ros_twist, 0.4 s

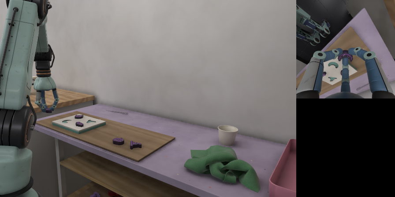R 226 350 76, 1 1 -100, 91 41 1, 18, tips 0 -17 146, 15 8 146, -15 8 146. Camera -215 -677 357, 72 65 -22, 67 -74 1

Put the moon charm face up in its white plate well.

twist: {linear: {x: 0.073, y: -0.177, z: -0.020}, angular: {x: 0.00, y: 0.00, z: -0.79}}
gripper: {position: 0.003}
thumb: {thumb_x: 0.000, thumb_y: 0.000, thumb_z: 0.000}
index: {index_x: 0.000, index_y: 0.000, index_z: 0.000}
middle: {middle_x: 0.000, middle_y: 0.000, middle_z: 0.000}
